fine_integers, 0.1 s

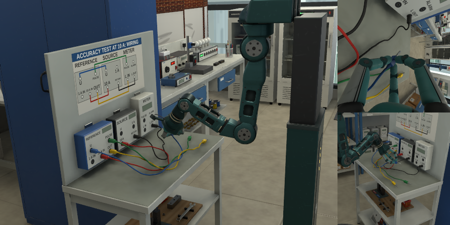R 476 -58 900, 40 -67 -63, -47 -74 48, 11, tips 0 -14 150, 11 6 151, -13 7 151. Base. Camera -275 1485 1535, 42 -86 -30, -90 -43 -5
47594,-5821,89998,23296,-4258,7537,1052,0,-1406,15044,1054,609,15131,-1251,722,15056,0,0,0

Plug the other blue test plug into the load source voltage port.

50454,-1143,91470,24390,-1300,8712,1231,0,1048,13491,1020,604,15116,1846,-1018,12586,1,0,0
